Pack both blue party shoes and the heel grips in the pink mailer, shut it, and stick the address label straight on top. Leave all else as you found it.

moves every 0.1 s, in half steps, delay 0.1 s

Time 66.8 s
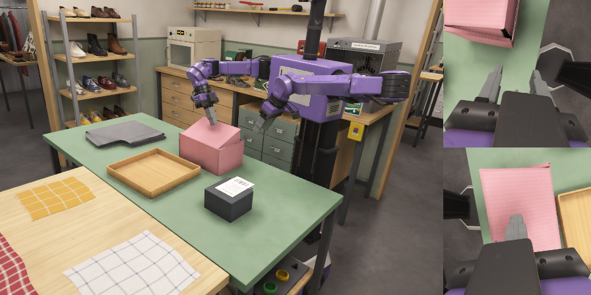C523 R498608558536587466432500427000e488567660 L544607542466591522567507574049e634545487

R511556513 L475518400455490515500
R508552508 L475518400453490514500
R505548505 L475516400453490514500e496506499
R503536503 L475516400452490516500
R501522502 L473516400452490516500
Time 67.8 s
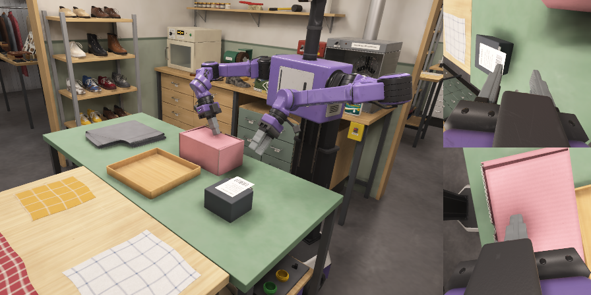C523 R501619561536586465431499427000e488571663 L535613505449578464551561561049e634547487

L475512406455490515500
L481508433466492512500
L488504460480496507500
hold
hold
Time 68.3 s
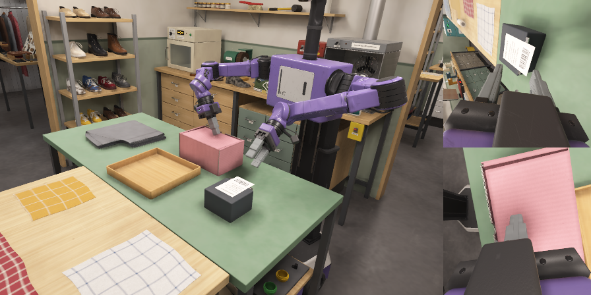C523 R501619561536586465431499427000e489571663 L530615489446561443541579545049e630550486

hold
hold
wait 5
R499488502e500502500 L488530491495500505500
R497468503504500501500 L478556480492500508500
R476454512510500509500 L470572471489500510500
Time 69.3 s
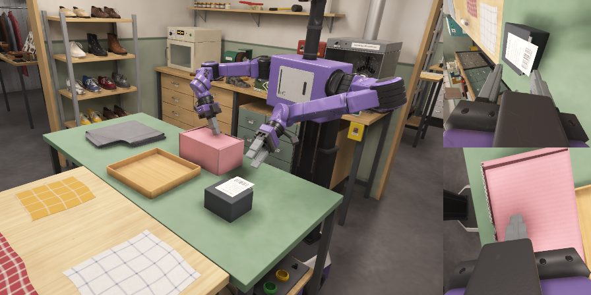C523 R501619561536586465431499427000e489571663 L530616488445560441541580544049e629551486

R451448522518500519500 L469564469491500510500
R432452531524500525500 L471546468
R422454537527500530500 L473530470
R419454538529500531500e499450479 L478516475498502501500
R417454540529500531500e501454482 L484506483498502501460
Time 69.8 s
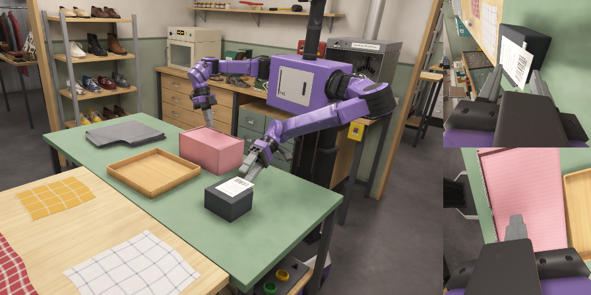C523 R492611565527593475432500427000e488564662 L524627482443554438536584540049e622556486

R417454540529500531500e502454478 L492502492498500499460
R421456539529500531500e503456480 L497500497500500500462
R442466530520500524500 L500500500
R466480518
hold
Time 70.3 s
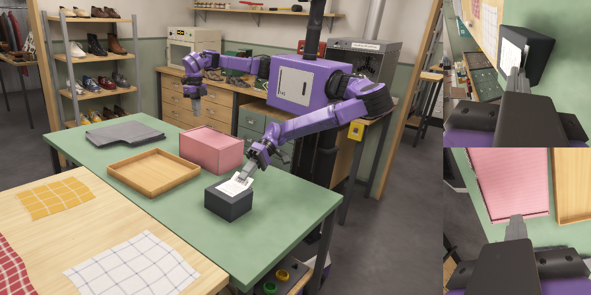C523 R477603573508599493432500427000e488555659 L522628480442553438536585539000e621556486

R493498502503500503500 L498498499
R498500499 L499484498
L497466497
L497442497
L500426500
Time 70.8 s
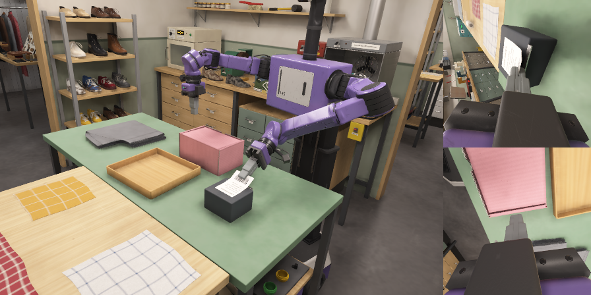C523 R475602573505600495432500427000e488554658 L522626480442553438536585539000e622555486

L507410506e537470500
L510404511
L508426508
hold
hold
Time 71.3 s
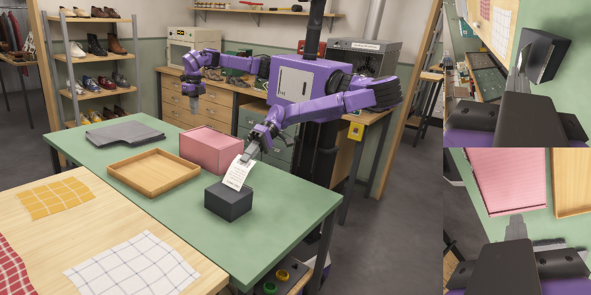C523 R475602573505600495432500427000e488554658 L523610481442553438536585539000e627549486

hold
hold
hold
hold
hold
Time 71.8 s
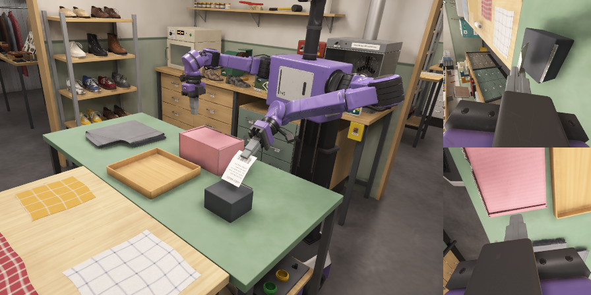C523 R475602573505600496432500427000e488554658 L523608481442553438536585539000e628549486

hold
L502498501
hold
L502498501
hold
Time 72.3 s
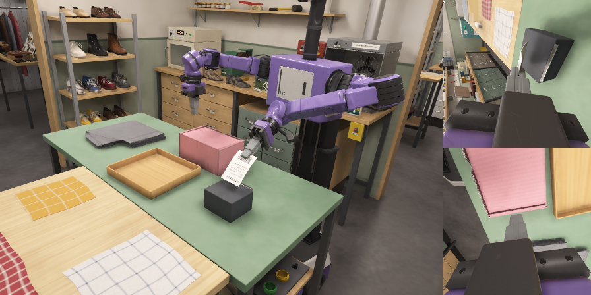C523 R475602573505600495432500427000e488554658 L523608481442553438536585539000e628549486

hold
R500502500 L502496515499514502500
R502502499 L506492531499530502500
R504504499 L511488544501544504500
R504504499 L514486549501550504500
R504504499501500502500 L515484552500552506500
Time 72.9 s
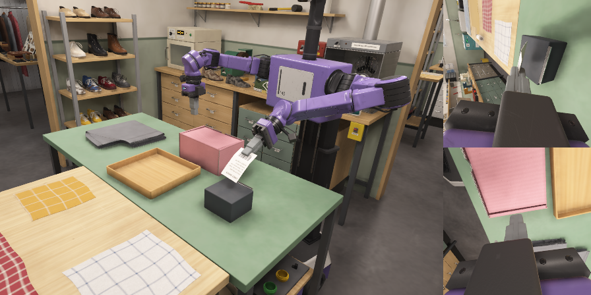C523 R476602573505600495432500427000e488554658 L524607486433553447541585533000e633549486

R502506499 L515484554499552504500
R502506499 L515486554499552504500
R502506499 L515486554499552504500
R504506499 L517486554500552506500
R505504497502500501500 L517484554500552506500
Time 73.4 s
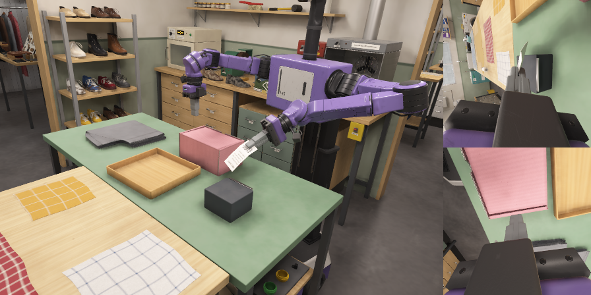C523 R476603573504600496432500427000e488554657 L527604496418551473547586518000e649553487

R505504497 L517484554500552506500
R502504499 L517484554501552504500
R502506499 L518484557501552504500
R502506499501500502500 L518484557501552504500e524492513
R502506499 L511484559500550506500e511480507
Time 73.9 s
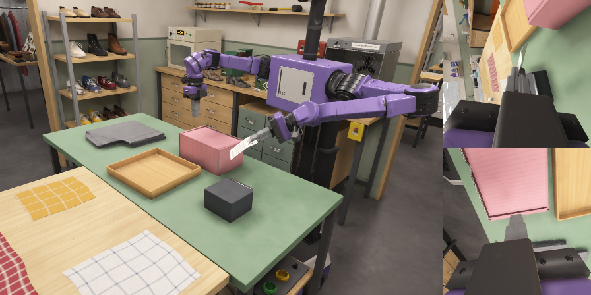C523 R477604573504600497432500427000e488554657 L531601506412548503548588501000e659555490

R502504499 L501486558500548506500e492482500
R502504499 L483490564500546506500
R502506499 L464494573501544504500
R502506499 L439498587501542504500
R502506499502500501500 L422502599501540504500
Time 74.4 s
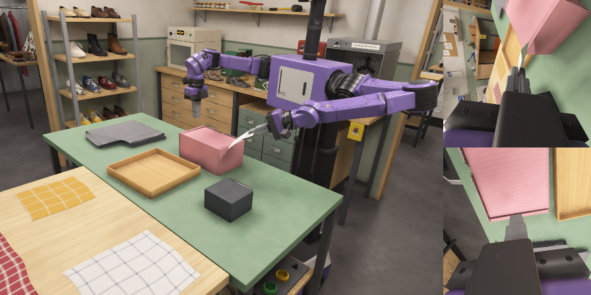C523 R478605572503600498432500427000e488555656 L529599518416546530544589487000e657552490

R502504499 L407506608501538504500
R502504499501502502500 L400508612501536504500
R502504499 L397508613501536504500
R502506499 L397508613501536504500
R504506499 L403510607501534504500
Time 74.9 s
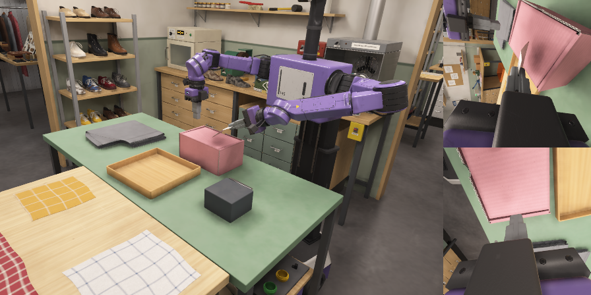C523 R478606572502600498431500427000e488555656 L511601538425544550537590477000e632552486

R504506499502500501500 L415516595501530504500
R504504499 L443528567499522504500
R504504499 L471540538499514502500
R505504497 L495550509499508502500
R505504497501500502500 L512556493
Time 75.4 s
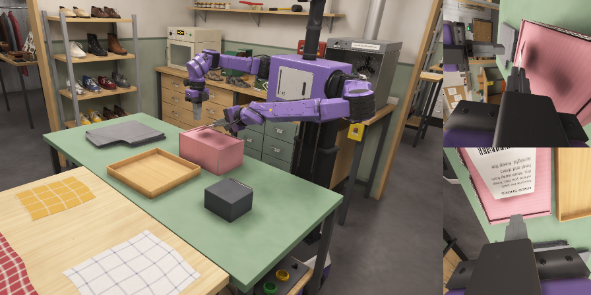C523 R478607572501600499431500428000e488555655 L498605553434542562531591471000e611561488

R505504497 L519560484
R502504499 L522560481
R502504499 L516546486
hold
hold
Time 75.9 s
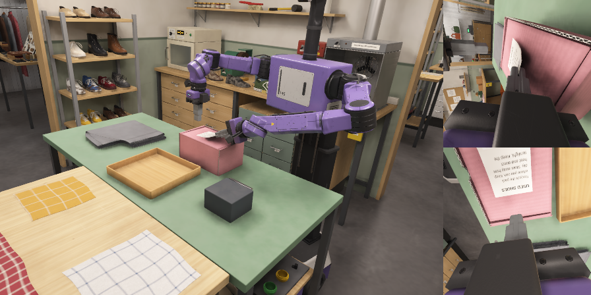C523 R479608571500600500431500428000e488555655 L501616550434542562530591471000e613570488

L501504498
hold
hold
R528524472e500512475
R553546450e502522455
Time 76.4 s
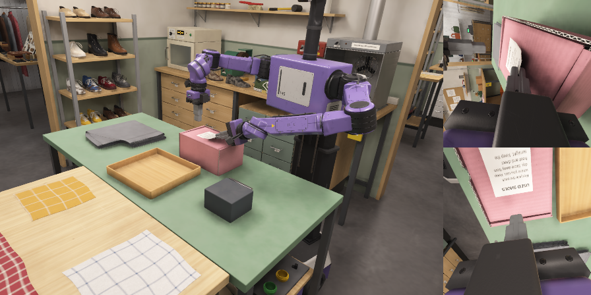C523 R479608571500600500431500428000e488555655 L502617550434542562530591471000e614571488

R558558447e502530447
R541556461 Le502506501
R522552481
R508550494
R502536501
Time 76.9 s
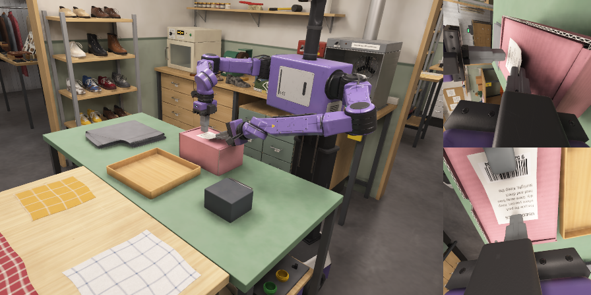C523 R487618563500600500431500428000e489560647 L502617550434542562530591471000e614571488

R500520500 L499500502500500500512
hold
hold
hold
hold
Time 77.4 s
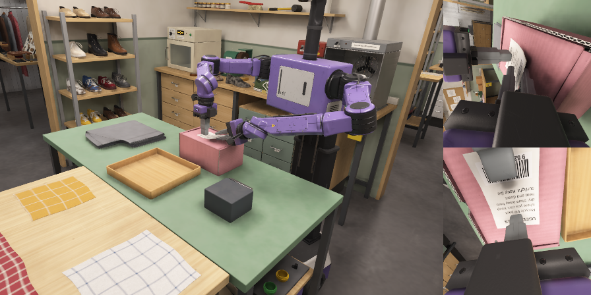C523 R487621564500600500431500428000e489561647 L502617550434542562530591471012e614572488

hold
L503498495
L520490480501500498500
L539478461499500498516
L562460438496500493500
R500506500 L578444424492500490521
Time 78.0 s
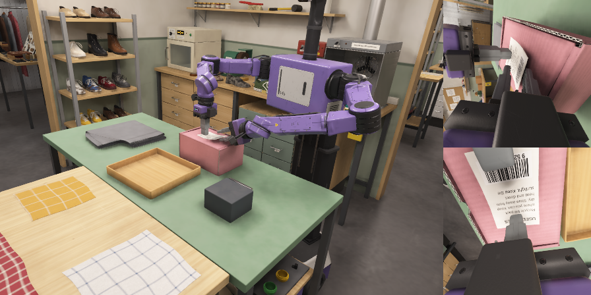C523 R487621564500600500431500428000e489561647 L505615547434543562531590471028e617571487

R500494500 L587430416489500487500
R505480495 L592424413487502486516
R530476473 L594420411486502484500
R552482452e510490449 L593422415486502484500
R552506454 L570442438e572476509
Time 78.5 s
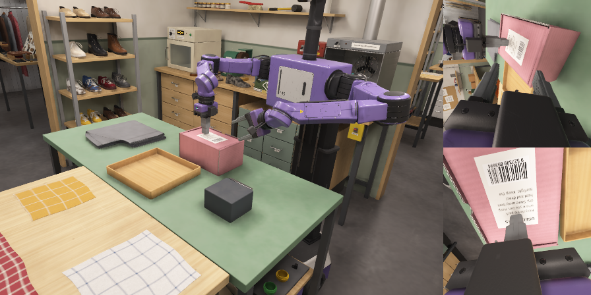C523 R489619562500600500431500428000e489560646 L522601530438553558538585464060e636561485

R535526468 L543466462e540492506
R514528487
R501518496
hold
R499506502
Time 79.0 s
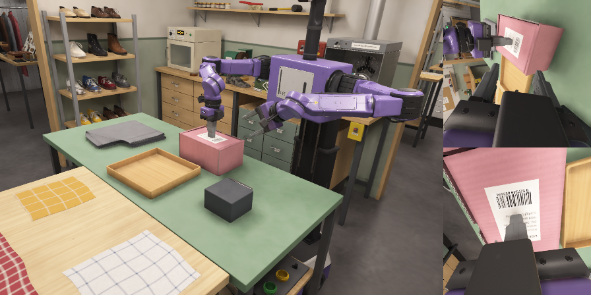C523 R495621557500600500431500428000e490561640 L529596524440557557541582461060e645558486

R499494502
R503480497
R525476478
R546482459
R546506459
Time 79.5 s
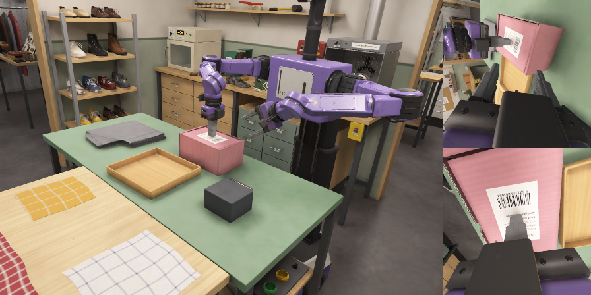C523 R496619555500600500431500428000e490560639 L529596524441557557542582461060e645558486

R533526469
R512528487
hold
hold
hold
